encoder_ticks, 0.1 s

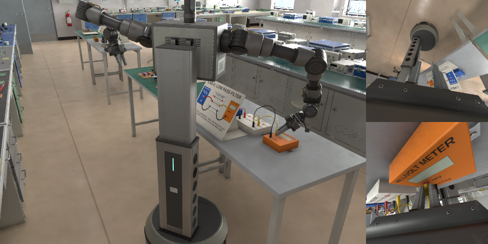R joints 56 74 -122 81 -35 46 -14, 206 -486 67, -23 70 -68, -95 -32 0, 12. L joints 43 119 -58 122 -71 38 -4, 178 532 372, -11 -43 -90, 97 -26 1, 30. Torso joints 915. Base. Camera -1416 -628 838, 83 38 -42, 41 -91 -1
2685,2894,662,2969,1652,2573,1894,12,2532,3397,1394,3438,1245,2480,2006,30,915,0,0,2048

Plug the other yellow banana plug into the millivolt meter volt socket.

2669,2882,664,2954,1667,2572,1898,0,2532,3397,1397,3441,1244,2481,2010,30,914,0,0,2048
